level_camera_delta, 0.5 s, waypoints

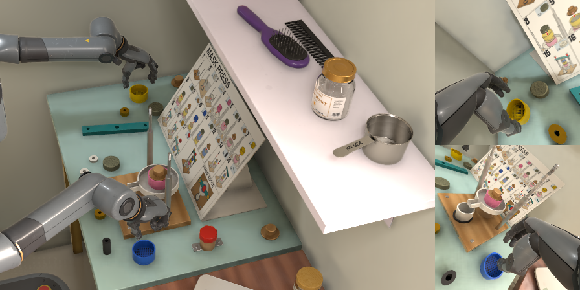R -75 1268 1046, -1 100 0, 72 0 70, 36, tips 17 20 123, 26 73 125, 6 73 124, -13 41 66. L -146 1288 1651, -1 100 0, -87 0 -49, 68, tips 16 -4 124, 27 -89 125, 6 -89 125, -13 -40 66. Base. Camera 1350, 5 68 73, 100 -8 0

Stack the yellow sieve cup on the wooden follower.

R500500500t500500500i500500500m500500500r500500500 L499511500500500500501t500500500i500500500m500500500r500500500 B500500500
